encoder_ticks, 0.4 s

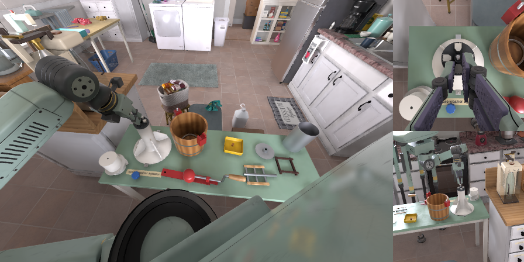R joints -79 96 63 130 78 81 -23, 638 21 864, 39 -24 -89, -53 -85 0, 10. Torso joints 496. Base. Camera 224 -34 1219, 56 -28 -78, -45 -90 0
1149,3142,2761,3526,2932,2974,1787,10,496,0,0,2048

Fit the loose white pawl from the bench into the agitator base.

1145,3132,2778,3537,2949,2965,1786,6,496,0,0,2048
